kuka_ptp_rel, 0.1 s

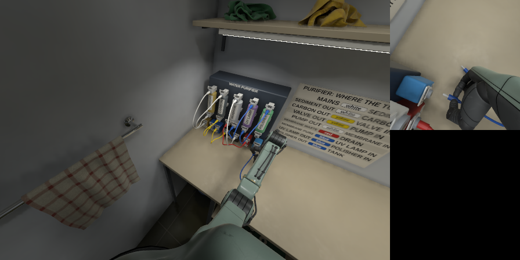R joints 95 42 70 7 -101 101, 87 -705 56, 66 -29 -69, -70 7 -71, 1, tips 24 39 128, 25 66 131, 8 54 75, -14 52 67. Torso joints 570. Base. Head -54 43. Camera 79 -68 756, 43 -59 -68, -81 -59 0

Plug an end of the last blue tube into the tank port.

PTP_REL {A1 -0.35, A2 0.42, A3 -0.53, A4 -0.08, A5 0.15, A6 0.31}
GRIP(0.0)
